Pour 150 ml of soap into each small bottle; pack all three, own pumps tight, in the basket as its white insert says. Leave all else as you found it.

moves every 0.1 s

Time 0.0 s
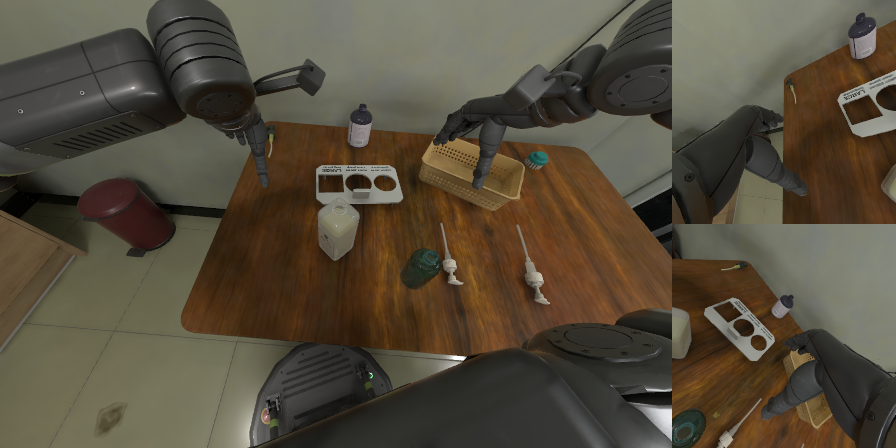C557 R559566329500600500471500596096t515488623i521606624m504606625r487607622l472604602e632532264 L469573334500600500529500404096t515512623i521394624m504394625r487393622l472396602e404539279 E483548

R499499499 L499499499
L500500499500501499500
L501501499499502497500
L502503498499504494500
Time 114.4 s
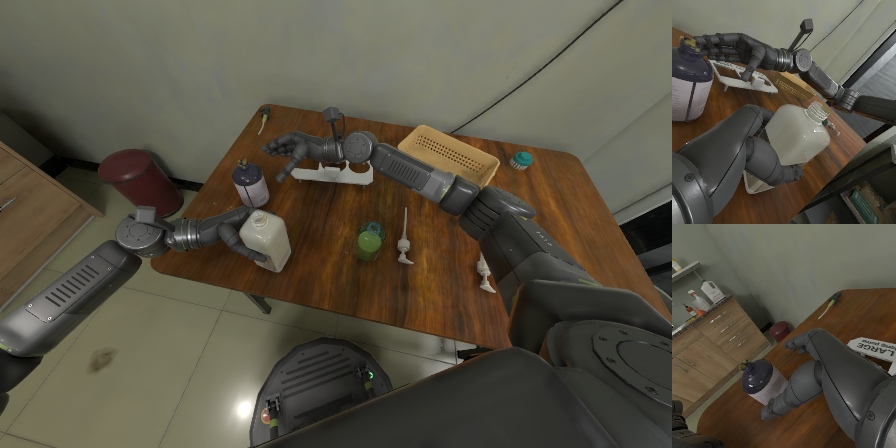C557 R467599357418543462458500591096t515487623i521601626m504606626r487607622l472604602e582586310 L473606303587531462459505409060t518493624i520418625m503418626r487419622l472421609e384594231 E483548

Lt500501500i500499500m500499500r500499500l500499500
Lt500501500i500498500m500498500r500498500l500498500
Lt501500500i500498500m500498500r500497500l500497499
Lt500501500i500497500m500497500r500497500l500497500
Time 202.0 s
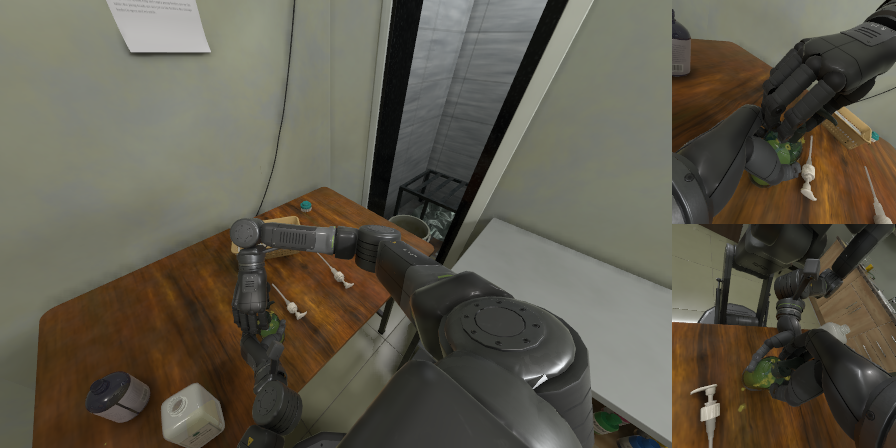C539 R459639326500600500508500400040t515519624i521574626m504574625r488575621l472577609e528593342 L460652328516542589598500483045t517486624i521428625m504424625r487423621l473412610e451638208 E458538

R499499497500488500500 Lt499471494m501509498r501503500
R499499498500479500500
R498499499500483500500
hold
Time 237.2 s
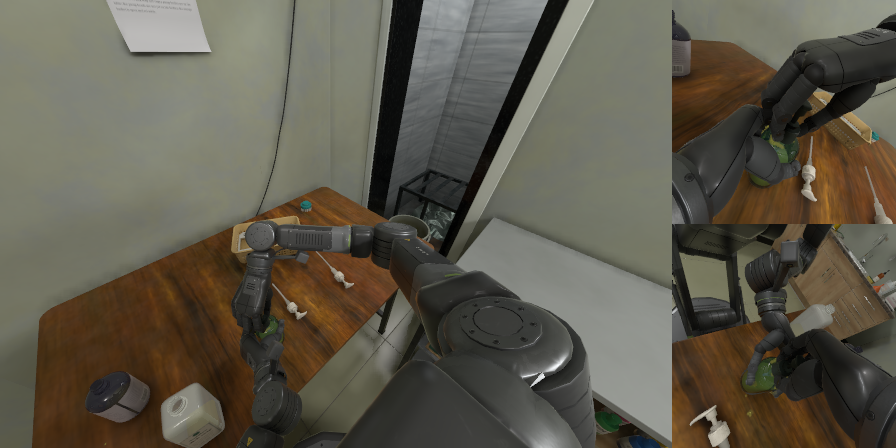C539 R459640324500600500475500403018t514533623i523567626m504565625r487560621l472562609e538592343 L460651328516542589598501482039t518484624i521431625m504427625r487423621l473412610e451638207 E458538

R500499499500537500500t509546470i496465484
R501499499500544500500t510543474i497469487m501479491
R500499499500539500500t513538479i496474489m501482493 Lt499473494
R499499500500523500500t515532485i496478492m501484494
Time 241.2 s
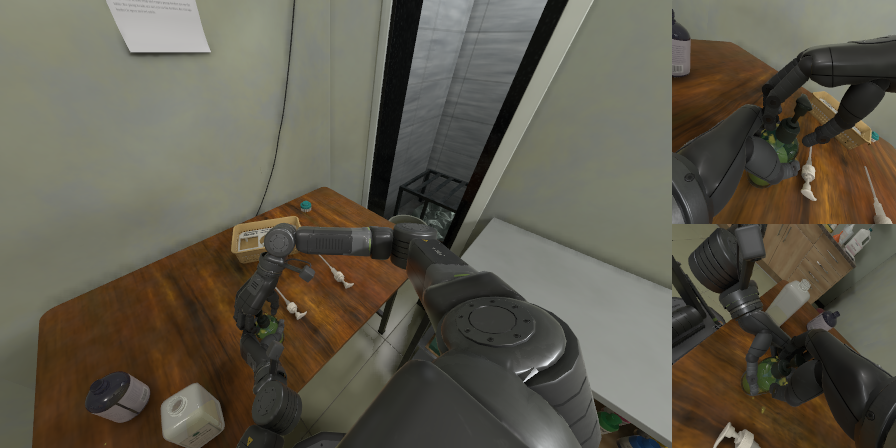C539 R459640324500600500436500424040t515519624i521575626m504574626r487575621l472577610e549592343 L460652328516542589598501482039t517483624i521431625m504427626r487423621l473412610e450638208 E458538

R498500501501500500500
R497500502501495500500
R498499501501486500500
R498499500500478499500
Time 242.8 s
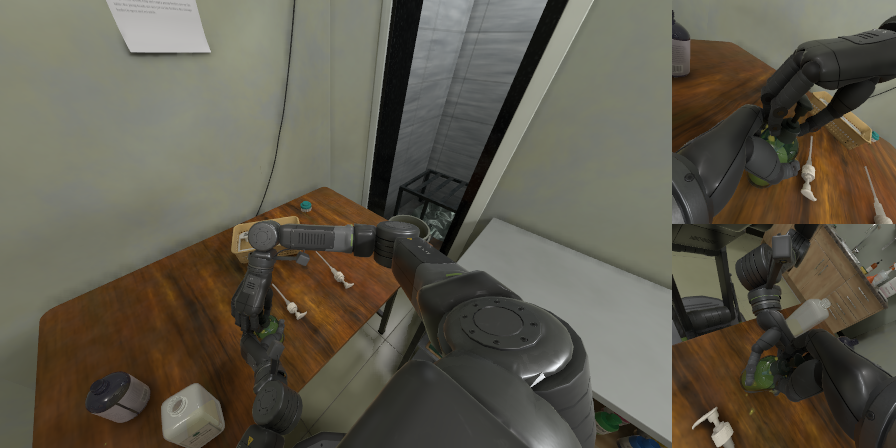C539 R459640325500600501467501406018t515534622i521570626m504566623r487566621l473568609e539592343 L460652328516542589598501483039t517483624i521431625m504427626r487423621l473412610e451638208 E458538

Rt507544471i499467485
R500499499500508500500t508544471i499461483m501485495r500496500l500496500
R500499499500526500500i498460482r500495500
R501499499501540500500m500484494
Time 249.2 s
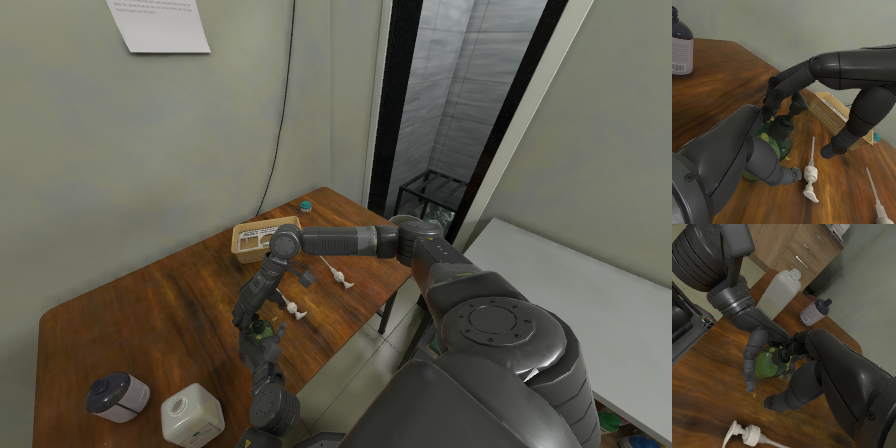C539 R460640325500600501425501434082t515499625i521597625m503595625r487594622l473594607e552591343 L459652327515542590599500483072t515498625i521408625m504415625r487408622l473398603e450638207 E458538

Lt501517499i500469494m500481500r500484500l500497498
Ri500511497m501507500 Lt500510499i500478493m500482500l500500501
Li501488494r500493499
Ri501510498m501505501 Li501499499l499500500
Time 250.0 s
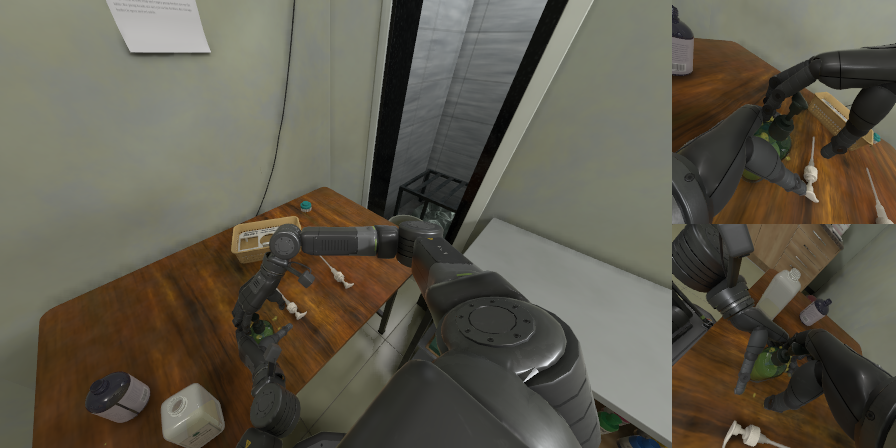C539 R460640325500600501425501434081t515499625i521596625m504595626r487594622l473594607e552591343 L459652327515541590599500483096t515512623i521389622m504394626r487393621l472399604e450638207 E458538

Li502504502
Ri500508498 Li501502501
Li501501500
Li501502501
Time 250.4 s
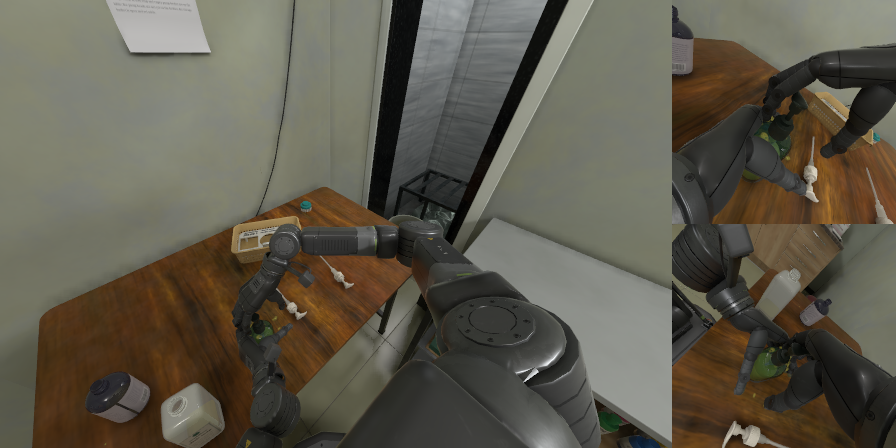C539 R459640325500600501425501434081t515499625i521595625m504594625r487594622l473594607e552591343 L459652327515541590599500483096t515512623i521392623m504394626r487393621l472399604e450638207 E458538

Ri500508498
Rm500506500 Li501503501
hold
Ri500508498
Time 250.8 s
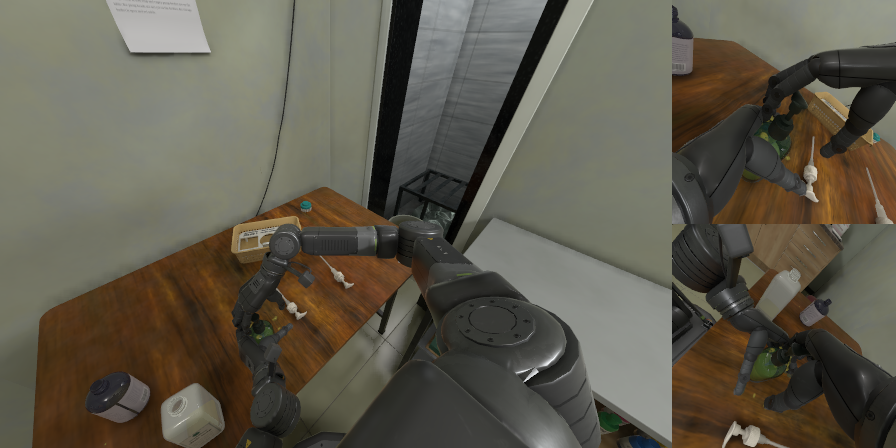C539 R459640325500600501425501434080t515499625i521595625m504594625r487594622l473594607e552591343 L459652327515542590599500483096t515512623i521394624m504394626r487393621l472399604e450638207 E458538

Li501502500
Rm501507499
Li500503501
Ri500507499 Li500504502
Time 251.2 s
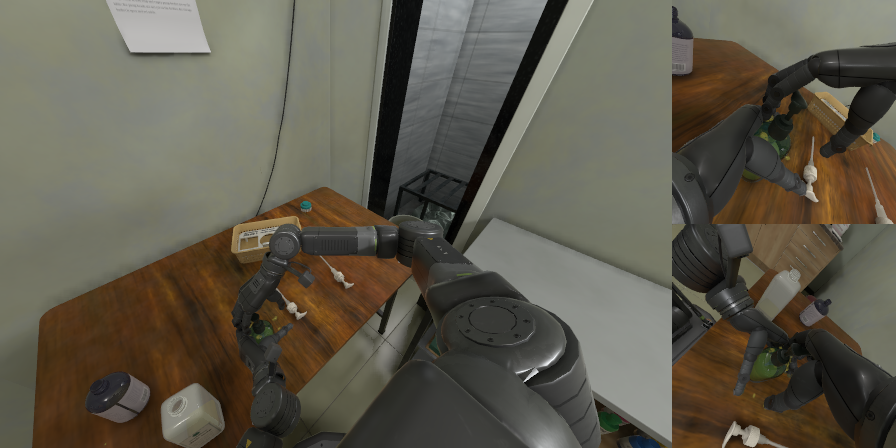C539 R459640325500600501425501434081t515499625i521595625m504594625r487594622l473594607e552591343 L459652327515541590599500483096t515512623i521395624m504394626r487393621l472399604e450638207 E458538

Li500506502
L503497500i500507502
L502495497i500507502
L501492492
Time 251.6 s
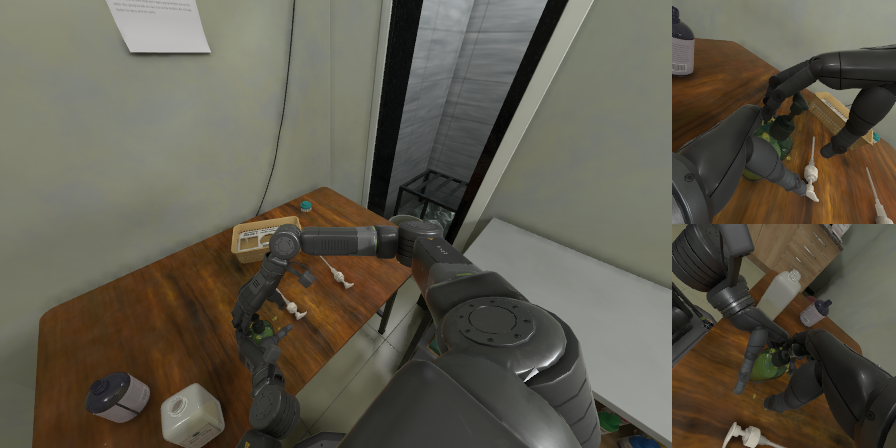C539 R459640325500600500425500434081t515499625i521596625m505595625r487594622l473594607e552591343 L459652326516542590599499483096t515512623i520401626m504394626r487393621l472399604e450638206 E458538

L500489485i501504501
Ri499505499m499505501 L499486478
Ri499502499 L498483473e493501479
Ri499500500m498500501 L496483471
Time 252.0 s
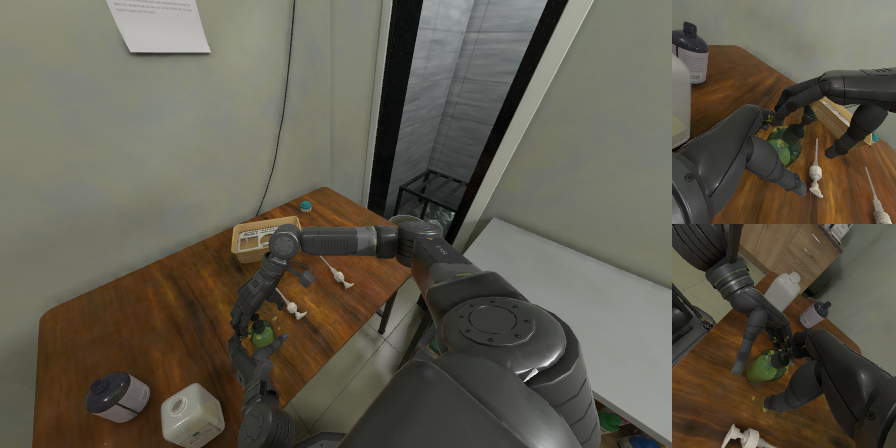C539 R459640324499600500426499433086t515499625i521600624m505600625r487594622l473594607e552591343 L458647317516542589598499482096t515512623i520404626m504394626r487393621l472399604e448639199 E458538

Ri500496501m499499501 L496484472i501500500
Ri500495501m499497501 L496486474
Ri500495501 L496489479i501500500
Rm500497500 L497493486i500495499
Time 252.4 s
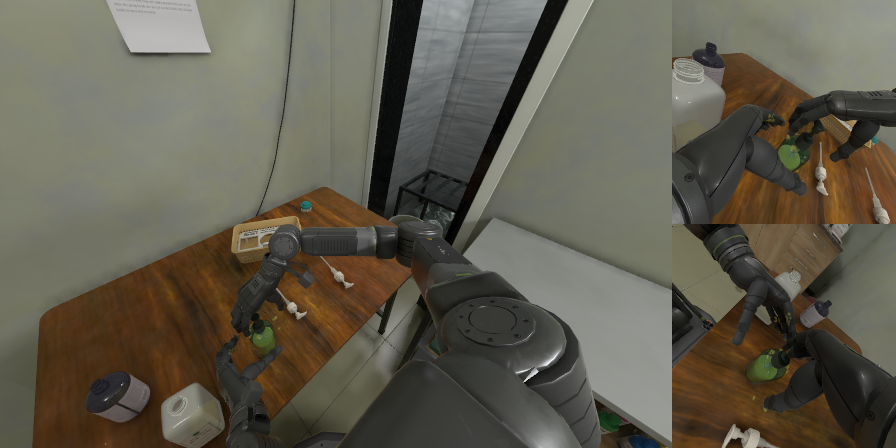C539 R459640325500600500425500433082t515499625i521595625m504597626r487594622l473594607e552591343 L457642308516542589598500482096t515512623i521403626m504394626r487393621l472399604e445639190 E458538

Rm500497499 L498496491i500492498
Li500492498
hold
L499499500
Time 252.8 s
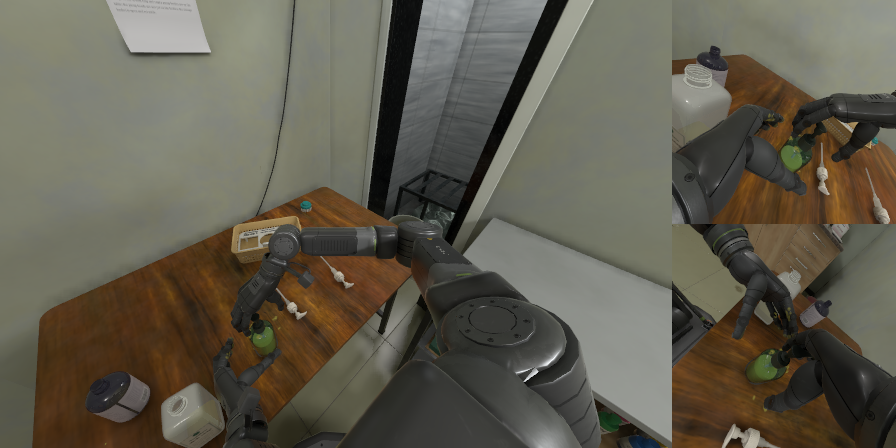C539 R459640325500600500425500433080t515499625i521595626m504594625r487594622l473594607e552591343 L457642307516542589598500483096t515512623i522394624m504394626r487393621l472398604e445638188 E458538

hold
hold
hold
hold
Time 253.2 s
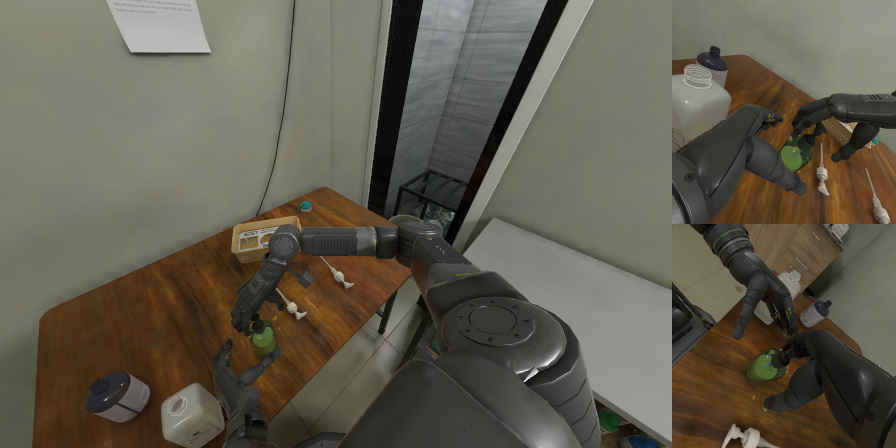C539 R459640325500600500425500433080t515499625i521595626m504594625r487594622l473594607e552591343 L456642307516542589598500483096t515512623i522394624m504394626r487393621l472398604e445638188 E458538

hold
hold
hold
hold
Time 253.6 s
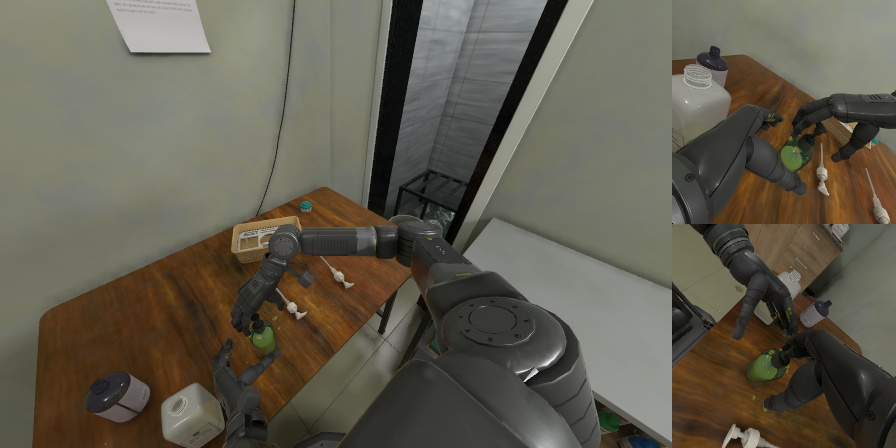C539 R459640325500600500425500433080t515499625i521595626m504594625r487594622l473594607e552591343 L456642307516542589598500483096t515512623i522394624m504394626r487393621l472398604e445638188 E458538

R499499499
R498499497500499500500
R497499495500498500500
R496499493500497499500
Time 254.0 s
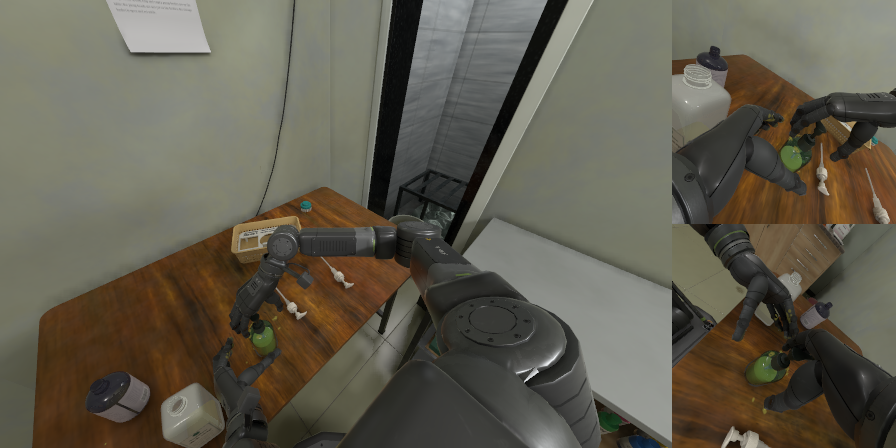C539 R458640323500600500427500432080t515499625i521595626m504594625r487594622l473594607e551591343 L456642307516542589598500483096t515512623i522394624m504394626r487393621l472398604e445638188 E458538

R496499493500497499500
R496499493500498500500t500502500i500498500m500497500r500497500l500497501
R496499494500498500500t500507500i500492500m500491500r500492500l500491502
Rt500511500i500489500m500488500r500488500l500488501
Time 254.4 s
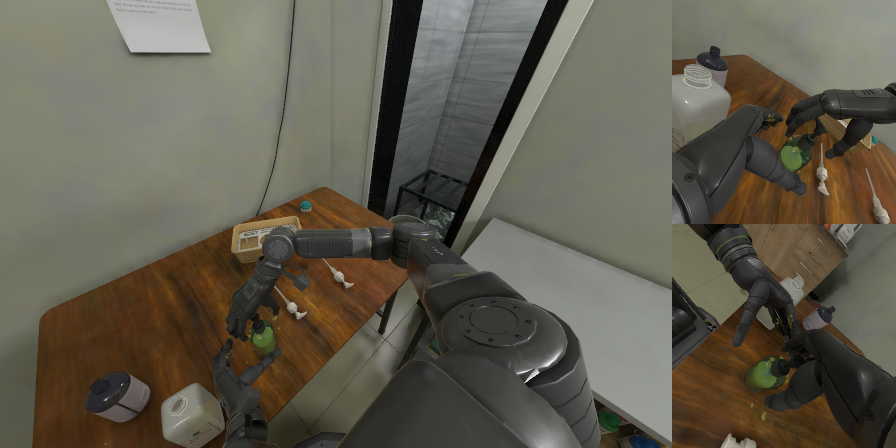C539 R457640321501600500429501430071t515503625i521589626m504589625r487589622l473586610e549592343 L457642307516542589598500483096t515512623i522394624m504394626r487393621l472398604e445638188 E458538

R498499498t500510500i500489500m500488500r500488500l499497500
Rt500510500i500495500m500495500r500495500
Rt500510500i500493500m500493500r500493500l500498499
Rt500510500i500490500m500490500r500490500l500490500
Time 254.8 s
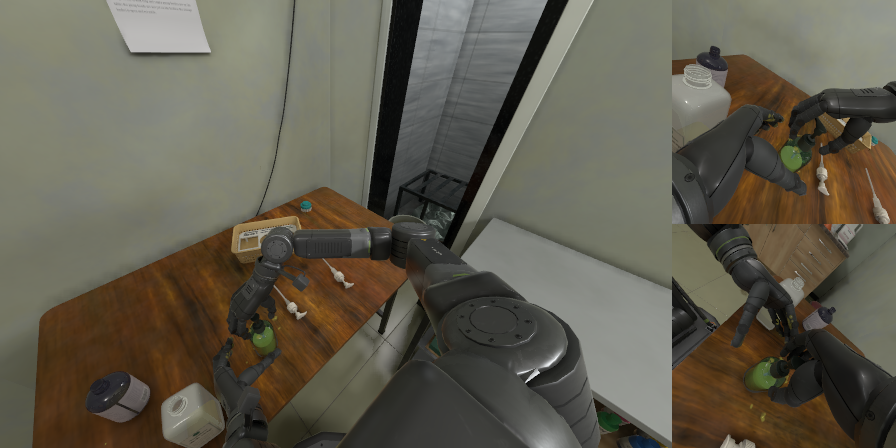C539 R457640321501600500429501430051t515514625i521581626m504580625r487580622l472584609e548592343 L456642307516542589598500483096t515512623i522394624m504394626r487393621l472398604e445638188 E458538

Rt500510500i500488500m500488500r500488500l500489500
Rt500510500i500487500m500488500r500488500l500489500
Rt500510500i500494500m500495500r500494500l500490500
Rt500504500i500499500m500495500r500495500l500495500
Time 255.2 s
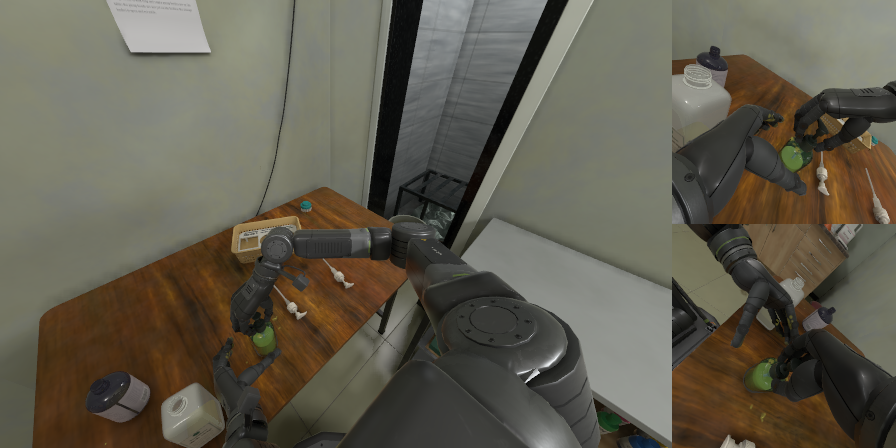C539 R457640321501600500429500430025t515527625i521568626m504566625r487566622l472568609e548592343 L456642307516542589598500483096t515512623i522394624m504394626r487393621l472398604e445638188 E458538

Ri500498500m500499500r500497500l500495500
Rt501513496i500490498m500496499r500495500l500495500
Rt502522492i499485496m500494498
Rt502522492
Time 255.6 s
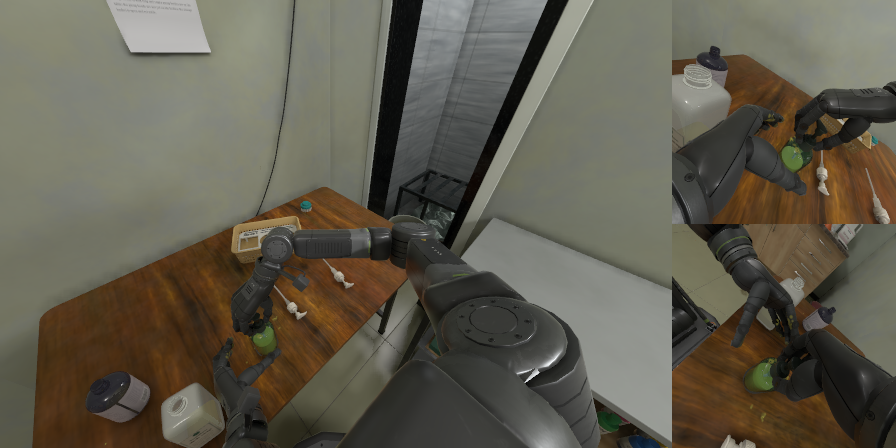C539 R457640321501600500429501430020t515530624i521567626m504564625r487561622l472563609e548592343 L456642307516542589598500483096t515512623i522394624m504394626r487393621l472398604e445638188 E458538

Rt502522492i499483495m500492497r500497500l500497500
hold
Rt502519494i499484496m501493498
Rt501517495i499486496m501494498
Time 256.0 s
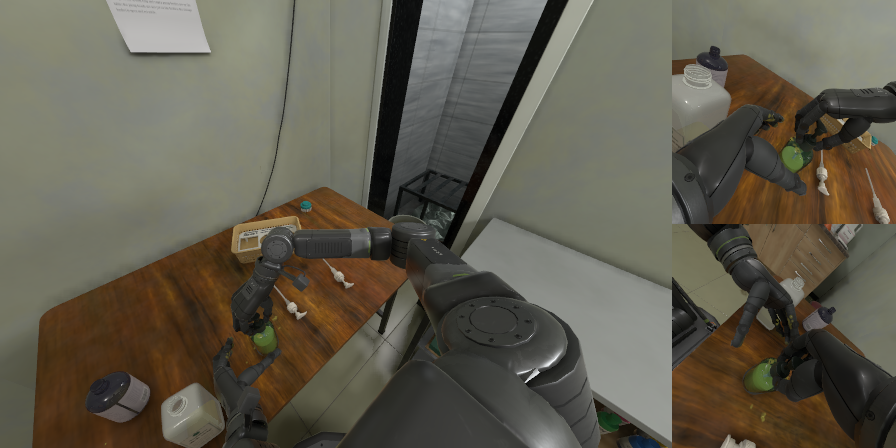C539 R457640321501600500429500430020t515530624i521566626m504564625r487558622l472560609e548592343 L456642307516542589598500483096t515512623i522394624m504394626r487393621l472398604e445638188 E458538

Rt501514496i499488497m501495499
Rt501511497i500490497m500497499
Rt500508498i500492498
Rt500506498i500493498m500498499
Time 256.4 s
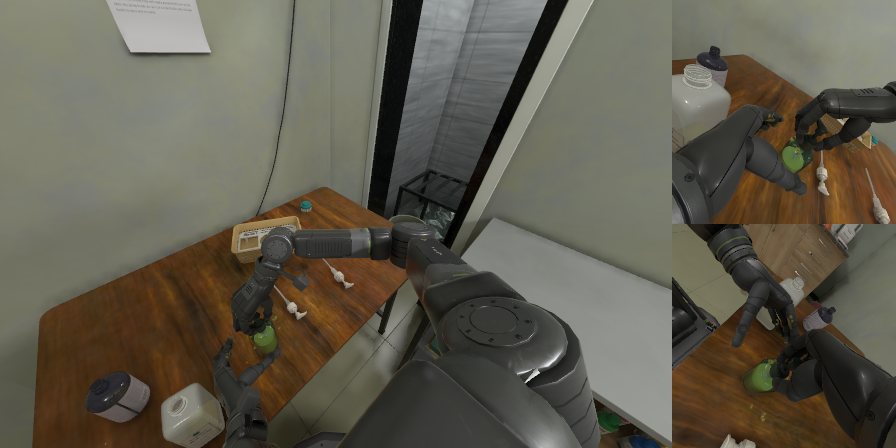C539 R457640321501600500429501430021t515529624i521566626m504564625r487558622l472560609e548592343 L456642307516542589598500483096t515512623i522394624m504394626r487393621l472398604e445638188 E458538

Rt500506498i499494498
Rt501505499i499495499
Rt501508498i499494498
Rt502511497i500493498
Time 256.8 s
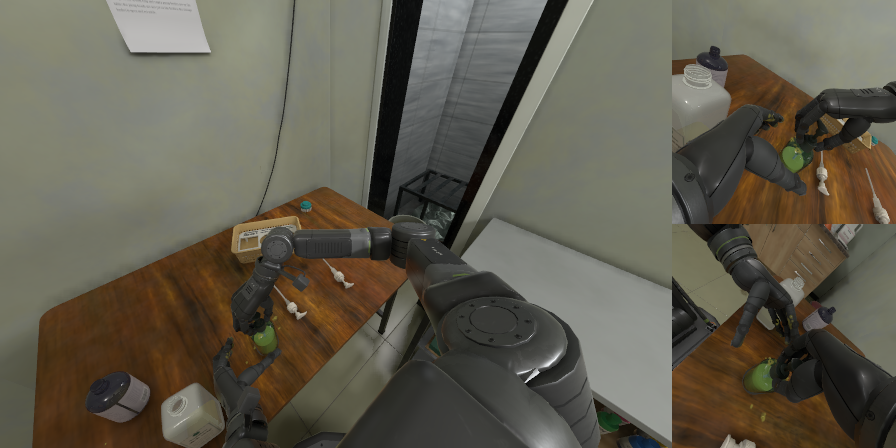C539 R457640321501600500429501430022t515528624i521565626m504563625r487558622l472560609e548592343 L456642307516542589598500483096t515512623i522394624m504394626r487393621l472398604e445638188 E458538

Rt502513497i500492498m500498499
Rt502515496i500491497m501497498
Rt501516495i499489497m501496498
Rt501516496
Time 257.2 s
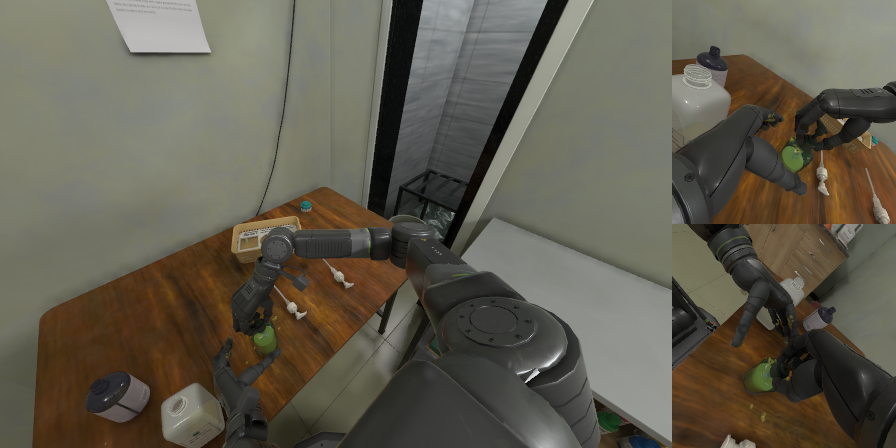C539 R457640321501600500429501430021t515529624i521566626m504564625r487558622l472560609e548592343 L456642307516542589598500483096t515512623i522394624m504394626r487393621l472398604e445638188 E458538

Rt502517495i499488497m500495499
Rt502518495
Rt502517495m500495498
Rt502514496i499489497m500496498
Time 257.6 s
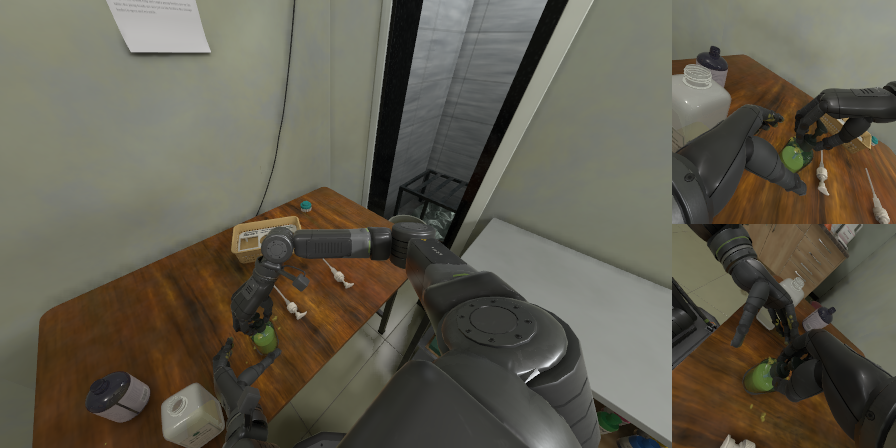C539 R457640321501600500429500430020t515530624i521566626m504563625r487558622l472560609e548592343 L456642307516542589598500483096t515512623i522394624m504394626r487393621l472398604e445638188 E458538

R500497499t501511497i499490497 L499496499
R500495499m500497499 L499490499e497500503
R499488499t501510498i499491498 L499480499e497500506
R499482499 L500471500e498500509
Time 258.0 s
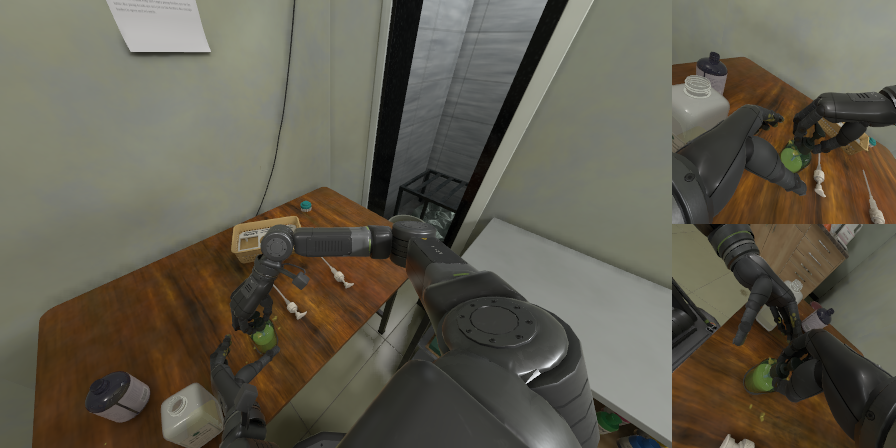C539 R457637321501600500429500430021t515529624i521566626m504563625r487558622l472560609e548591343 L456636307516542589598500483096t515512623i522394624m504394626r487393621l472398604e444638189 E458538

R499471500t501512497 L500461500e501501513
R499463500 L500454500e502501518
R499453499t501510497 L499454499e503501521
R499446499t501508498i500493498m501498499 L499459499e504500521
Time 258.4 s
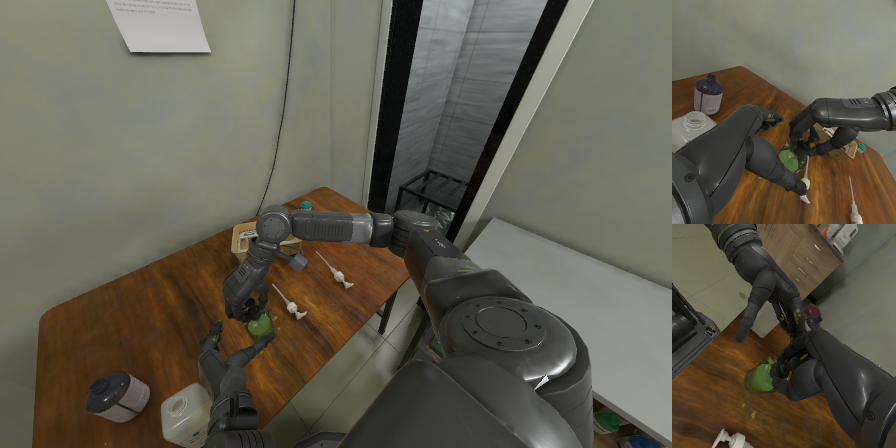C539 R457622321500600500429500430021t515529624i521566626m504563625r487558622l472560609e548586345 L456619307516542589598500483096t515512623i522394624m504394626r487393621l472398604e445639196 E458538

R499441499t501507498 L499470499e503500518
R499440499t501508498 L499478499
R499443499t501510498i499493498 L499488499
R499450499t501512497i499492498m500497499
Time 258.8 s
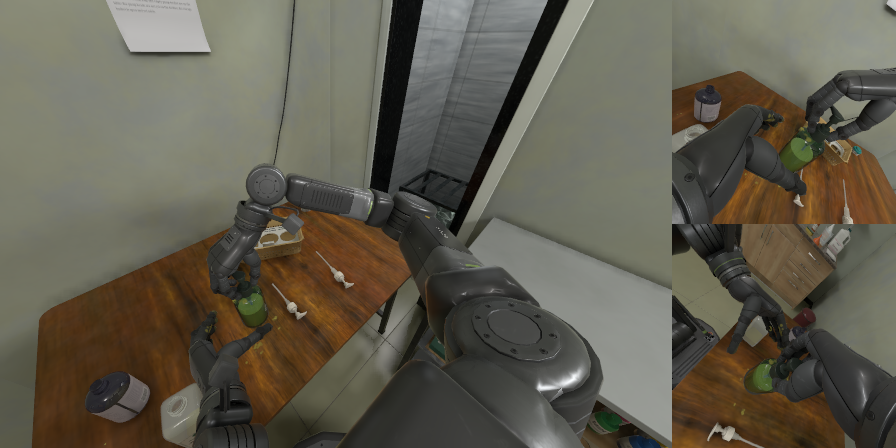C539 R457599321500600500429501430021t515528624i521566626m504563625r487558622l472560609e544577348 L456612307516542589598500483096t515512623i522394624m504394626r487393621l472398604e446638201 E458538

R500462499t502513497 L500499499
R500474499500500500500i500491498
R499485499i500491497
R499493499t501510497
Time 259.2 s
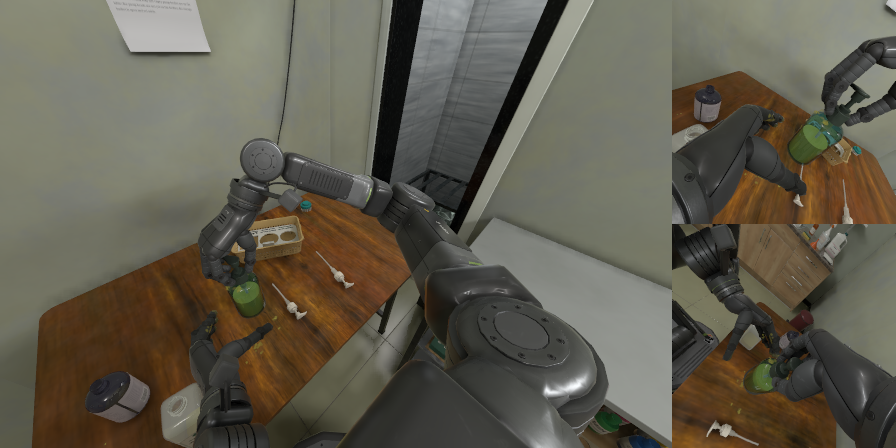C539 R457589321500600500429500430021t516529624i522566626m504564625r487558622l472560609e542572349 L457612307516542589598500483096t515512623i522394624m504394626r487393621l472398604e446639202 E458538

Rt501509498i499492498
Ri499492498
Rt501514497i499490498
Rt501513496i499491497
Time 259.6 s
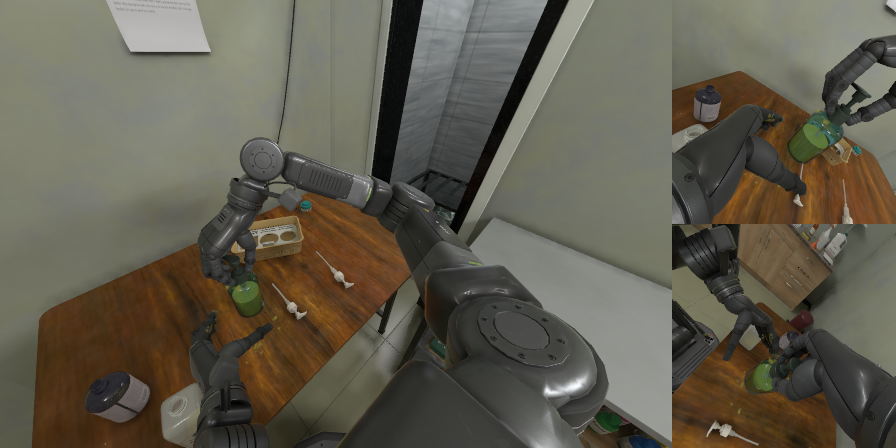C539 R457589321500600500429500430021t516529625i521566626m504563625r487558622l472560609e541572349 L457612307516542589598500483096t515512623i522394624m504394626r487393621l472398604e446639202 E458538

Rt501511497
Rt501508498i500492498m500498499 L500498499
R499500499
Rt501513497i500491498m500497499
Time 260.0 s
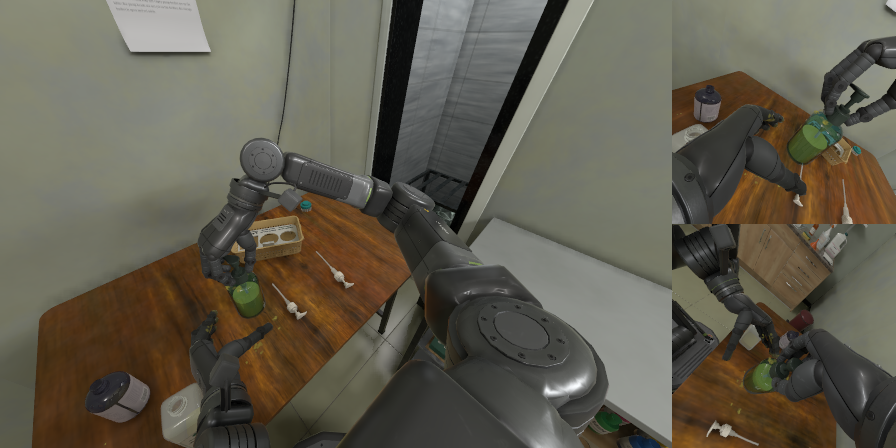C539 R457590321500600500429500430021t516528624i522566626m504563625r487558622l472560609e541572349 L457611307516542589598500483096t515512623i522394624m504394626r487393621l472398604e447639202 E458538

hold
Rt501511497
Rt501509498i499492498
Rt501506498i499493498m500498499
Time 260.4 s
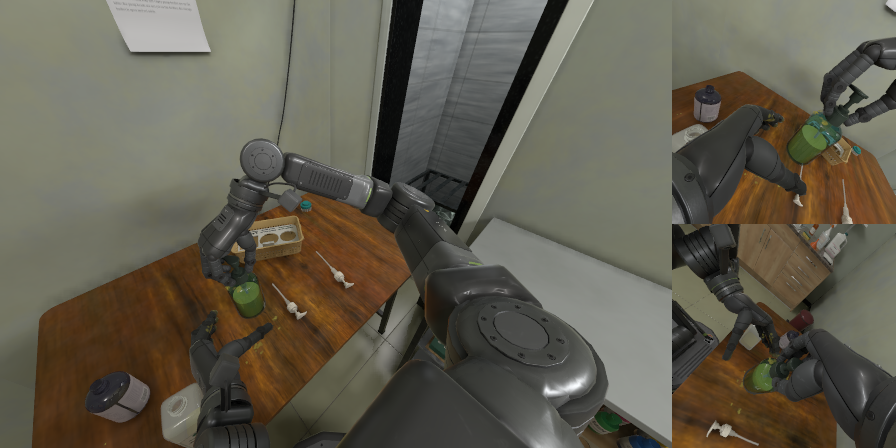C539 R457590321500600500429500430021t515529625i522566626m504563625r487558622l472560609e541572349 L457611307516542589598500483096t515512623i522394624m504394626r487393621l472398604e447639202 E458538

Rt501505498i499494498 B500503507
Rt501505499m500499500 B501511521
Rt501509498i499494498m500499500 B503521540
R496498496t501515496i499491497m500497499 B503530555
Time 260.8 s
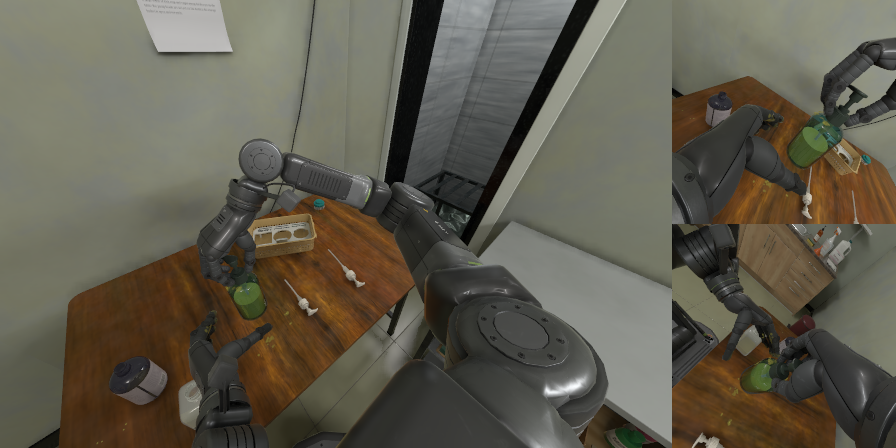C539 R450588317500600500431500427022t516528624i521565626m504563625r487558622l472560609e536570348 L450610303512542590599501486096t515512623i522394624m504394626r487393621l472398604e443637199 E458538

Rt502521494i499488497m500495498 B503534564
Rt502519494 B503534563
Rt502518495 B503530556
Rt501515495 L504499501 B502522542
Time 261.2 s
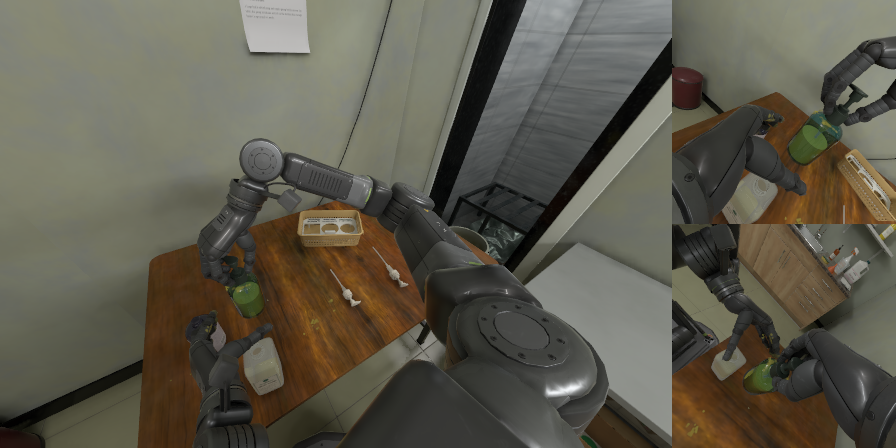C539 R450588319501600500431501428020t516529624i521566626m503563625r487558622l472560609e537570351 L450610305514542590599500485096t515512623i522394624m504394626r487393621l472398604e444637202 E458538

Rt501513497i500489497m501496499 B501512523
Rt501511497i500490497m501497499
Rt500510498i500491497
Rt500508498i499492498
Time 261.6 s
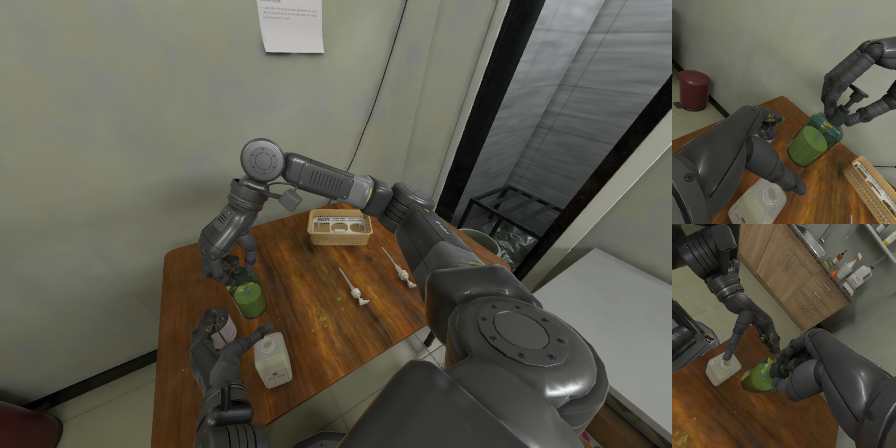C539 R454588319500600500430500429021t515528625i521565626m504563625r487558622l472560609e537570348 L453610305515542590599500484096t515512623i522394624m504394626r487393621l472398604e444637200 E458538

Rt500508498i499493498m500498499
Rt501508498
Rt501507498i500494498
Rt501509498
